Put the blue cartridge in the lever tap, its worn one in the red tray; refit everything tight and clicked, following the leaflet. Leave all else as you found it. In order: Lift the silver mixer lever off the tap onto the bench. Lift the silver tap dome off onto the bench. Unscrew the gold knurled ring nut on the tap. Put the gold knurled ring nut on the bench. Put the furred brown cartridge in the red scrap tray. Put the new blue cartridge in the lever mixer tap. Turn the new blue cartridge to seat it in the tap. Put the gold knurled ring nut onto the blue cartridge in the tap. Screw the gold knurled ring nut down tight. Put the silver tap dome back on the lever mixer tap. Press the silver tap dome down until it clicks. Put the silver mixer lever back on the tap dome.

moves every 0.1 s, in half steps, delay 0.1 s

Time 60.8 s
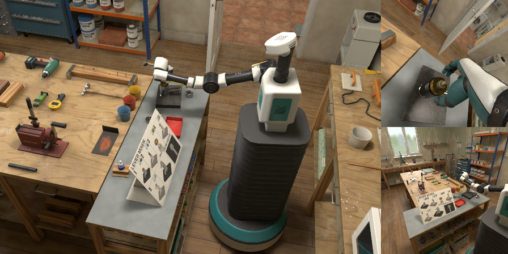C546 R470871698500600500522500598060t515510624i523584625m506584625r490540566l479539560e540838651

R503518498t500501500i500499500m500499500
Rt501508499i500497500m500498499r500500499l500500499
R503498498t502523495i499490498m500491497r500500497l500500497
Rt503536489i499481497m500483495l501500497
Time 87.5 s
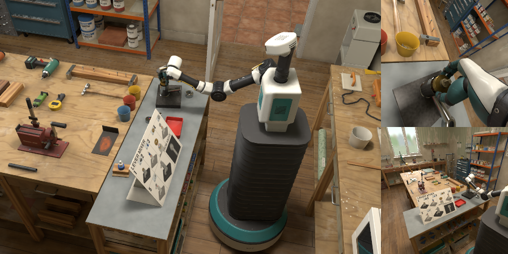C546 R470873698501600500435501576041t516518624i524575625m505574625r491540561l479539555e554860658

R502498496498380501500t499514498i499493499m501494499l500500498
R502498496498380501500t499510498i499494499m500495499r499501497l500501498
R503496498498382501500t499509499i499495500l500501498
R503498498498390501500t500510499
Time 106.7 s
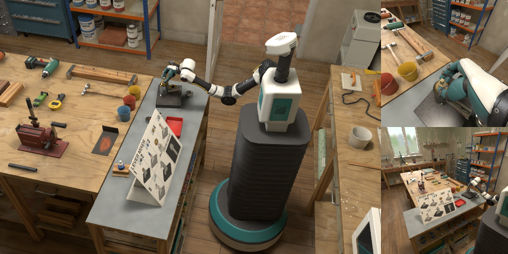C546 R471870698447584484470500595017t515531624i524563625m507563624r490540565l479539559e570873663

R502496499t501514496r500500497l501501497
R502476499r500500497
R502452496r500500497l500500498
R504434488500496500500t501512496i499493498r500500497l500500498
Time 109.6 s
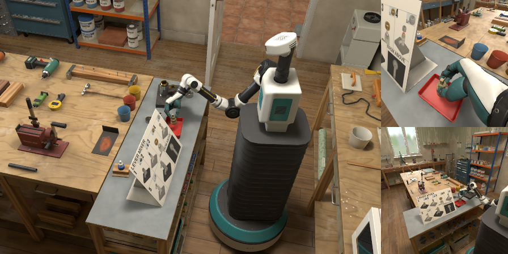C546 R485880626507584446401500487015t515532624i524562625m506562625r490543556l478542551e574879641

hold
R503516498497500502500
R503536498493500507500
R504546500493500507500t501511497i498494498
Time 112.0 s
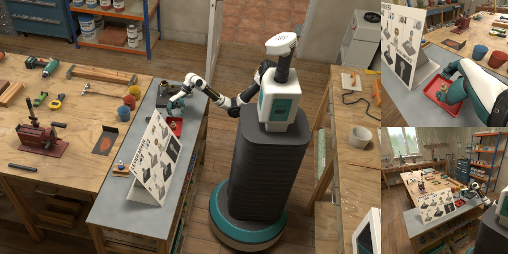C546 R491875626506581441401496485039t515520624i523573625m506574625r490539564l479539558e579881645

R572426501494492494500
R569428500494492494500r500501501
R559438500496492493500r500501501
R545450499497494495500
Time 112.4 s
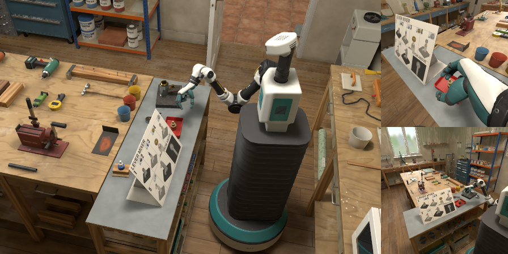C546 R506861626511578439402499481039t515520624i523573625m506574625r490540565l479539560e580881654

R527468497
R512484497
hold
hold
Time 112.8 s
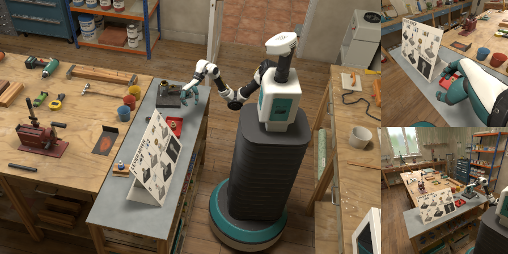C546 R510856626514577438402500479039t515520624i523573625m506574625r490540566l479539560e580880660

hold
B500503500
B501507499
B502513499
B503519498
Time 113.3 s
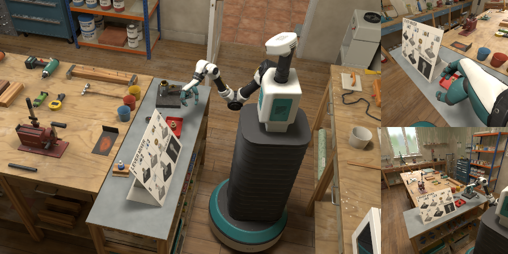C546 R510856625514577438402500479039t515520624i523573625m506574625r490540566l479539560e580880659

B504525497
B505530497
B505535497
R501498497499500498500 B506540496
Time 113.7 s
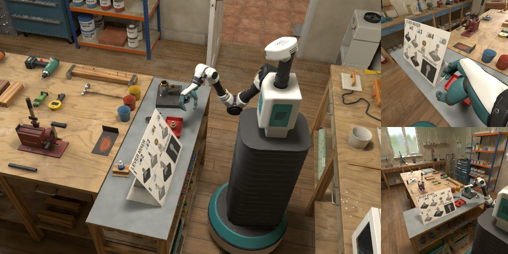C546 R508856614513577438402500479039t515520624i523573625m506574625r490540566l479539560e578880648

B507544495
R502498496500500500500 B508549495
B508553495
B509558494
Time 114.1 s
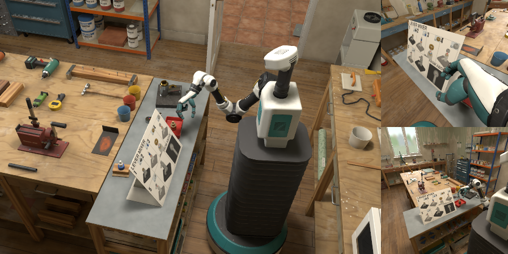C546 R505856597513577437402501481039t515520624i523573625m506574625r490540566l479539560e575880632

B509561493
B510564493
B510568493
B511570493
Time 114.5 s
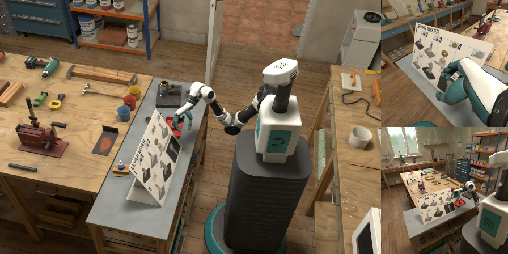C546 R500856574511577437402500483039t515520624i523573625m506574625r490540566l479539560e571880607

B511572493
B512574493
B512575492
B512575492
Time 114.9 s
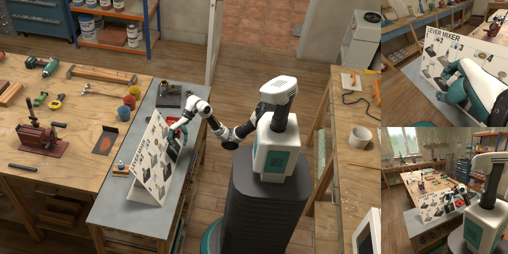C546 R493856546510577437401501485039t515520624i523573625m506574625r490540566l479539560e565880579

B511576492
B511576492
B512576492
B512575492
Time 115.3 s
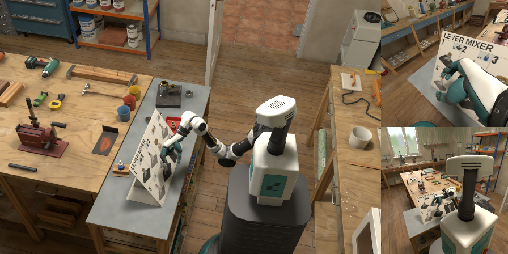C546 R485856517509577437401501487039t515520624i523573625m506574625r490540566l479539560e559880549

B512575493
B511573493
B511571493
B510568493
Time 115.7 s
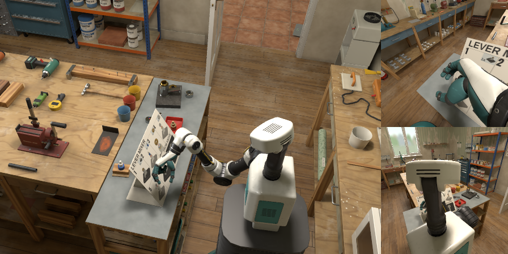C546 R477856489507577436401501489039t515520624i523573625m506574625r490540566l479539560e551880519

B510565493
B510563493
B509558494
B509556494
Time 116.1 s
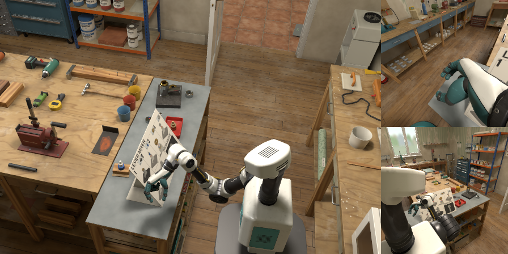C546 R470856465506577436400501491039t515520624i523573625m506574625r490540566l479539560e544880494

B508551495
B507547495
B506542496
B506537496
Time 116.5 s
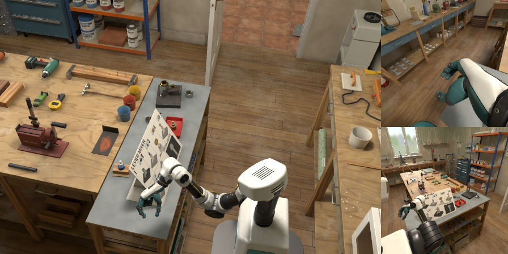C546 R463856447505577436400501493039t515520624i523573625m506574625r490540566l479539560e538880473

B505532497
B504528497
B503522498
B502516498
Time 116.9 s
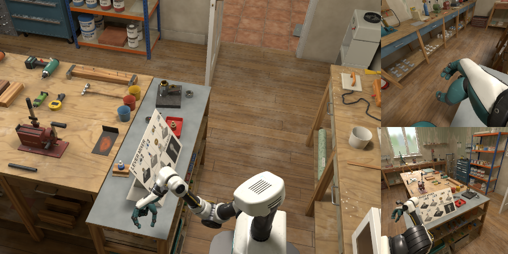C546 R459856435505577436400501494039t515520624i523573625m506574625r490540566l479539560e534880460

R503496501 B502511499
hold
hold
hold
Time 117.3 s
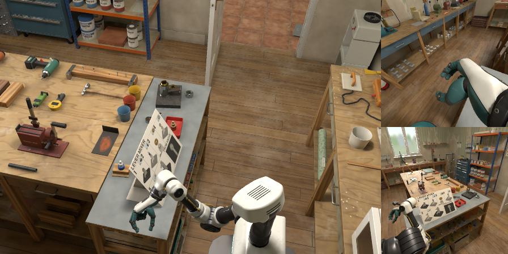C546 R458856432504577436400501494039t515520624i523573625m506574625r490540566l479539560e533880456

hold
hold
hold
hold
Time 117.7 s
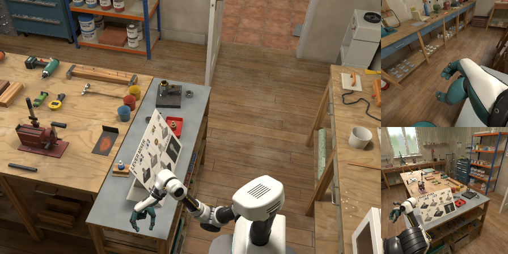C546 R458856432504577436400501494039t515520624i523573625m506574625r490540566l479539560e532880455

hold
hold
B501501499
B504504496
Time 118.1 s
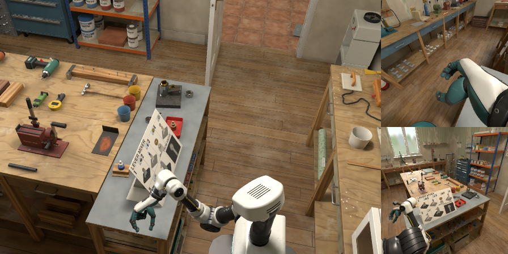C546 R458856432504577436400500494039t515520624i523573625m506574625r490540566l479539560e532880455

B508508490
B514513484
R496498493 B520518477
B525523471
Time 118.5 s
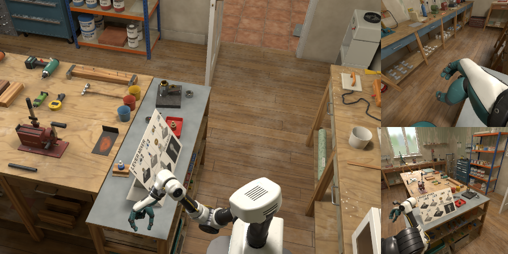C546 R456855433502577436400500497039t515520624i523573625m506574625r490540566l479539560e530880453

B529527466
B534532461
B538535456
B542538452
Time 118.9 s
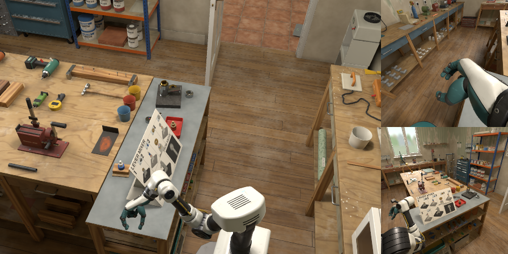C546 R446855435495577436400500508039t515520624i523573625m506574625r490540566l479539560e523880447

B546541448
B550544444
B552545442
B554547439
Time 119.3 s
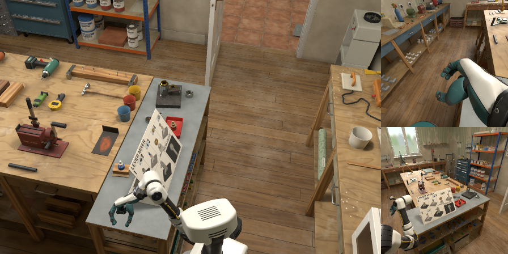C546 R432856439485577438403500523039t515520624i523573625m506574625r490540566l479539560e510880440

B555548438
B556549437
B557550436
B557549436
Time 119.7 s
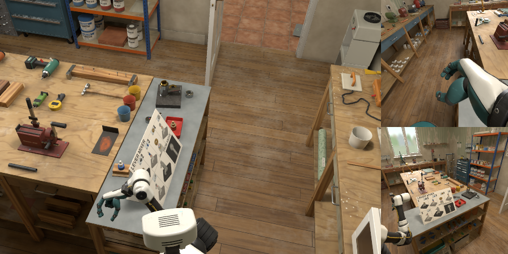C546 R416856448474577441409500540039t515520624i523573625m506574625r490540566l479539560e495880435

B556548438
B555548438
B552546440
B549544444
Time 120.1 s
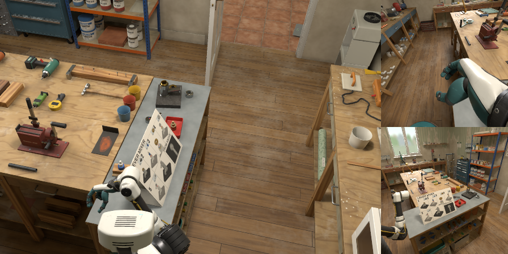C546 R402856459464577447417501556039t515520624i523573625m506574625r490540566l479539560e477880432

B547542447
B544539450
B540536454
B536532460
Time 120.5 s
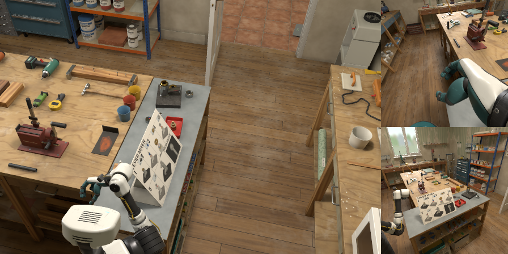C546 R392856470457577453427501568039t515520624i523573625m506574625r490540566l479539560e462880432

B532529464
B526524469
B521519475
B516515481
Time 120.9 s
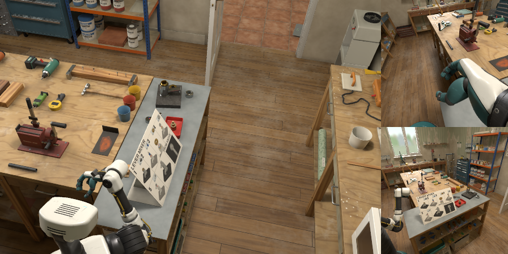C546 R387856478452577457434501575039t515520624i523573625m506574625r490540566l479539560e452880433

B510510488
B505505495
hold
hold
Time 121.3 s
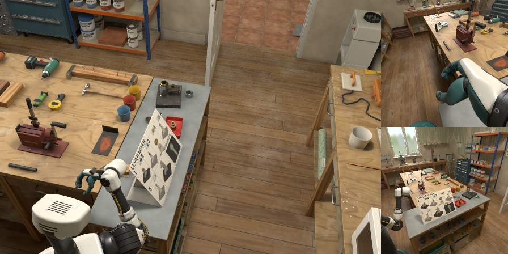C546 R385856480451577459436501577039t515520624i523573625m506574625r490540566l479539560e449880434

hold
hold
hold
hold
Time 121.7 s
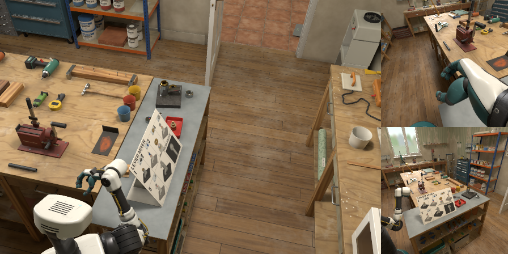C546 R386856480451577459436501577039t515520624i523573625m506574625r490540566l479539560e448880434

hold
hold
R508502519503508493500
R518508543505516485500
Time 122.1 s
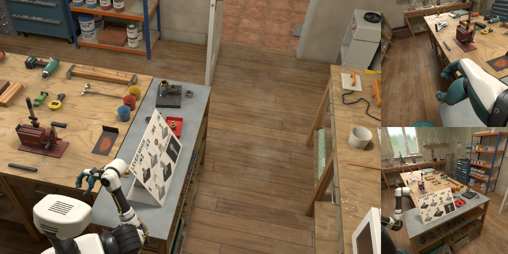C546 R386856481451577459437501577039t515520624i523573625m506574625r490540566l479539560e448880434

R527514568506524480500
R534516583508528476500
R537518590509532473500
R537518590509532470500
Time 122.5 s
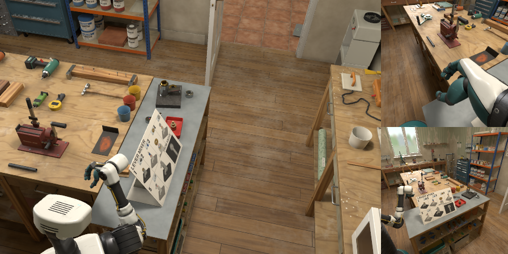C546 R392859496457585470451505587039t515520624i523573625m506574625r490540566l479539560e445877438

R536520593509532470500
R536520593511532469500
R537522590511534469500
R537524590511534469500
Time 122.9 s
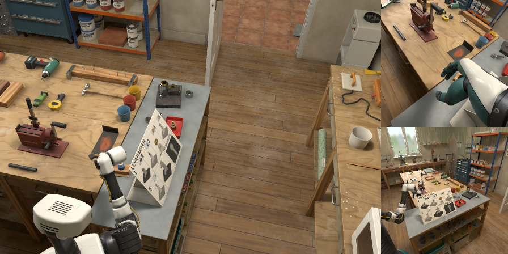C546 R401865515470594483473508596039t515520624i523573625m506574625r490540566l479539560e438873443

R537528590510534472500
R533532588510532472500
R533536584510532472500
R528540577510530472500
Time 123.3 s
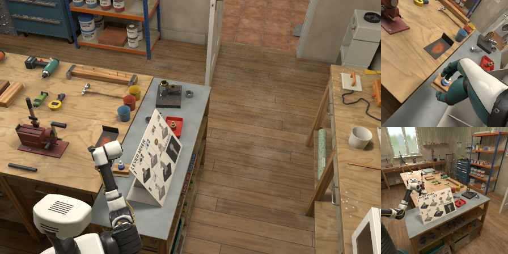C546 R409871534486599494497506600039t515520624i523573625m506574625r490540566l479539560e432868448

R522534560509524477500
R514524541508516483500
R509510521506510491500
R502502506
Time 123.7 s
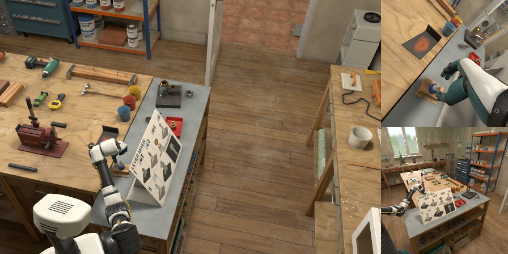C546 R414878546500600499513501599039t515520624i523573625m506574625r490540566l479539560e428863451

hold
hold
hold
R505520497
R512540497
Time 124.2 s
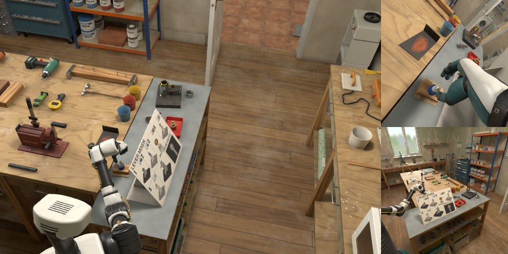C546 R414878547500600500514500599039t515520624i523573625m506574625r490540566l479539560e427863451

R514550496
R511542495500500500500t500505500i500494500m500494500
R507538496t500512500i500488500m500488500
R502532496i500489500m500488500
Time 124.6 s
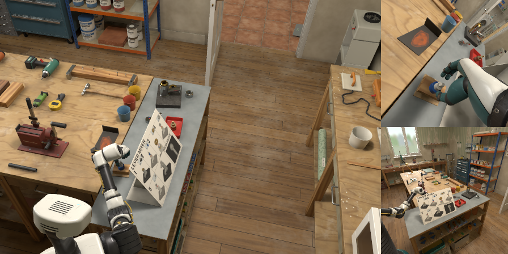C546 R417887546500600500514500599037t515521624i523572625m506573625r490540566l479539560e430866449

R501518497t500506500i500494500m500494500
Rt499500500i500497500m500497500
Rt500504499i500497499m500498499l500500499
Rt501511497i499494498m500495498r500500497l501500497
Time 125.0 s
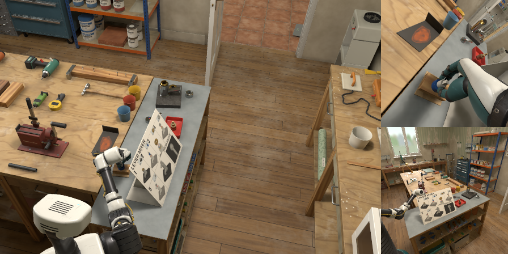C546 R417892546500600500514500599018t515529624i524562626m506562626r490540566l479539560e431868447

Rt502516495i499492497m500493497
R498486497r500500497l501501497
R498466497t501513497r500500497l501500497
R499448498t501510497i499493498m499495498r500500497l500500498
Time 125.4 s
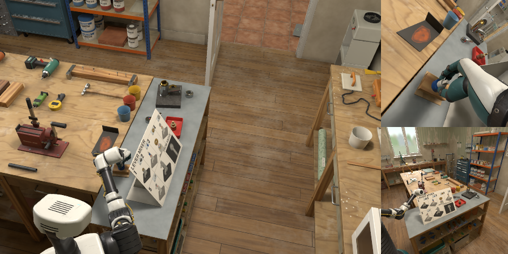C546 R418892546500600500514500599014t515531624i524561625m506560625r490540563l479539557e431868447

R499440498r500500497l500500498
R499434498r500500497l500500498
R499424498l500501498
R499410498
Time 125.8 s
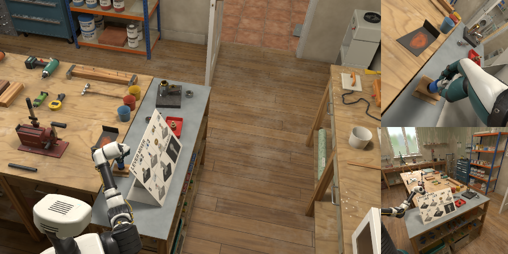C546 R417882546500600500514500599014t515531624i524561625m506560625r491540559l479539554e430865450

R499396498r499501498l500501499
R498390497
R498386497
R498390497r500502499l500501499
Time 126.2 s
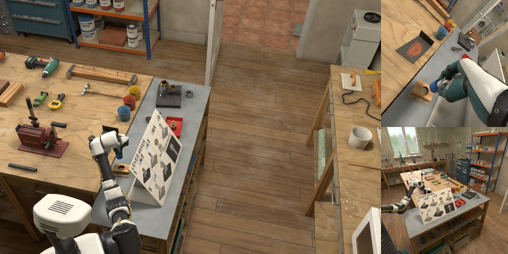C546 R417862547500600500514500599014t515531624i524561625m506560625r490541557l479541552e427857456

R499388498
R499392498
R498394497
R498408497
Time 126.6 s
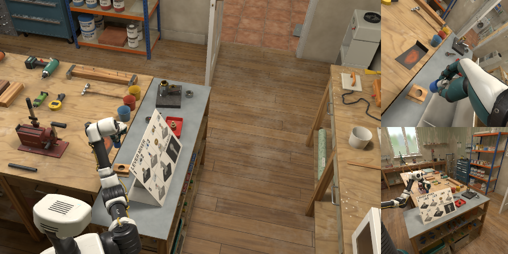C546 R417841547500600500514500599014t515531624i524561625m506560625r490542556l478542551e424844463

R498426497
R500454496
R500478496
hold
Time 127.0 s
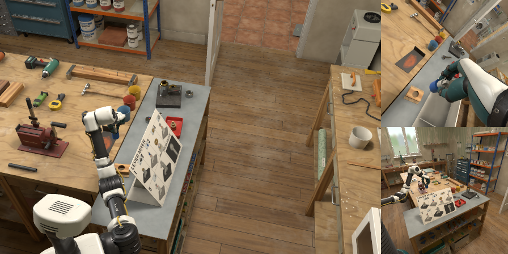C546 R417826546500600500514500599014t515531624i524561625m506560625r490542556l478542551e422834467

hold
hold
B498499502
B496496506
B492493510
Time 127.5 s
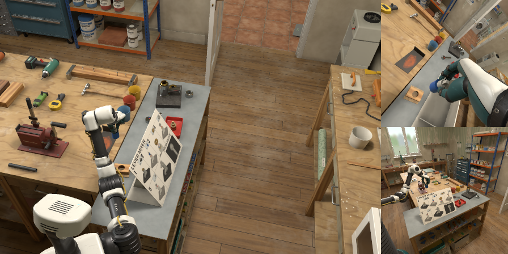C546 R417826546500600500514500599014t515531624i524561625m506560625r490542556l478542551e422834467

B489490515
B486488519
B483485523
B480483527
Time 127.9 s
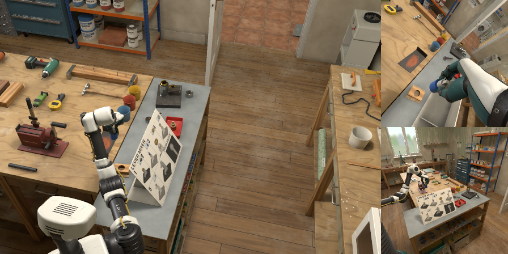C546 R415826544500600500510500600014t515531624i524561625m506560625r490542556l478542551e423834465

B477480531
B475477535
Rt502511497i498492498m501496499 B472475538
B470473541
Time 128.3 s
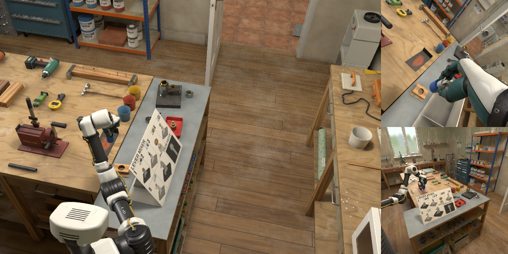C546 R411826539500600500501500600014t515531624i524561625m506560625r490542556l478542551e426834461

B468471544
B466468548
B464467549
Rt502510497i498493497m499497498 B462465552
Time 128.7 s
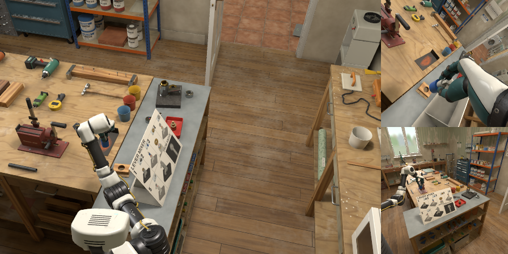C546 R406826532500600500488500599015t516531624i524561626m507560625r490542556l478542551e431834456

Ri498493498 B462465553
Rt501509498m500497499 B460463556
Rt501511497m500497499 B459462557
Ri499492497 B459461558
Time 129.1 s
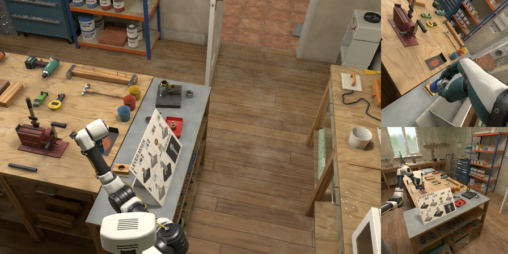C546 R401826522500600500473500596015t516531624i523561626m506560625r490542556l478542551e438834451

B458461558
B458461558
B459461558
B458460559
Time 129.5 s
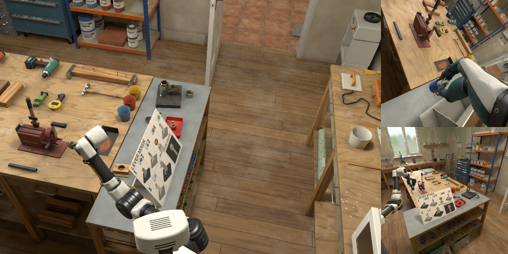C546 R399826510500600500457500590015t516531624i524561625m506560625r490542556l478542551e446834446

B459462557
R501496497 B459462557
B461463555
B461464554
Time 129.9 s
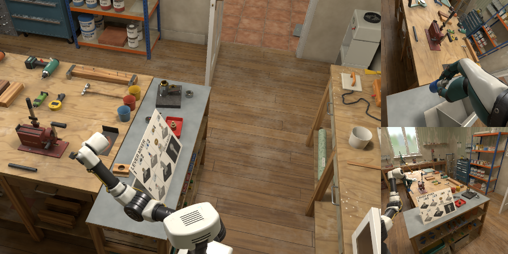C546 R398826498500600500443500582015t516531624i524561625m506560625r490542556l478542551e455834443

B463466551
B464467550
B467469547
B469472543
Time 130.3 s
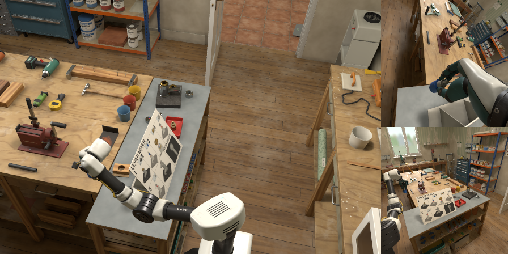C546 R398826487500600500430500572015t516531624i524561625m506560625r490542556l478542551e463833442

Rt500511497 B470473541
B472475537
B475477534
B478481530
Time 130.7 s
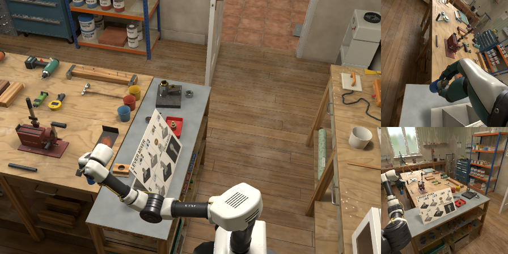C546 R399826479500600500422500563015t516531624i524561625m506560625r490542556l478542551e470833441

B481483527
B484486522
B487488518
B489491514
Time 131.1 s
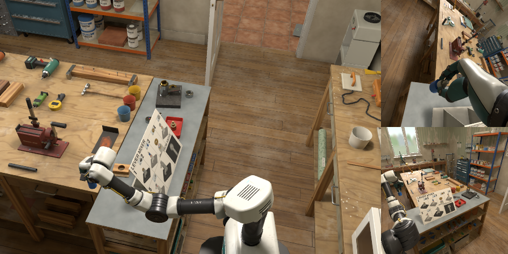C546 R401826473500600500418500557015t515531624i524561625m506560625r490542556l478542551e474833442

B493494510
B496497505
hold
B500497500
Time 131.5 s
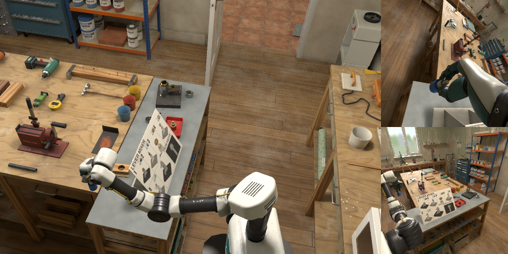C546 R402826471500600500416500554015t515531624i524561625m506560625r490542556l478542551e476833442

B499494500
B498491500
B497488500
B497485500
